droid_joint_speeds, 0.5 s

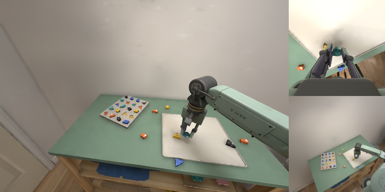R joints 84 105 -74 117 -69 97 -110, 601 -160 71, -1 0 -100, -56 -83 1, 26. Torso joints 581. Base. Camera 245 10 492, 84 10 -54, 11 -99 0

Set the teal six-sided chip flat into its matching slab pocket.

[-0.33, 0.15, -0.14, -0.14, 0.06, -0.14, 0.89, 0.83, 0.000, 0.000, 0.000, 0.000]
